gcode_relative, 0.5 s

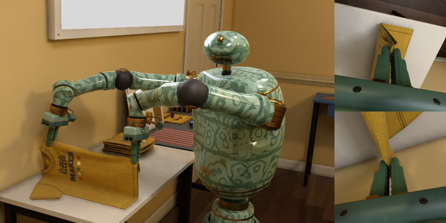R 691 -311 158, 24 -7 -97, 78 61 15, 5. L 457 -13 156, 9 12 -99, 78 60 15, 5. Base. Camera 1050 1300 685, -47 -85 -23, -88 47 4

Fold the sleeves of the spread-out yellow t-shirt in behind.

T1 G91 G1 X23.8 Y17.8 Z23.7 A0.9 B-1.0 C0.0 S7.1
T2 G91 G1 X23.8 Y18.0 Z24.0 A1.0 B-1.3 C0.0 S0.0
